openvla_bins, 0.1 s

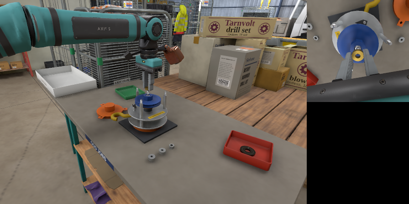R -22 -66 738, -2 90 44, -66 -34 67, 24. Base. Camera 454, 2 -90 -43

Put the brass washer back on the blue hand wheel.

128 130 129 128 128 128 0 128 128 128
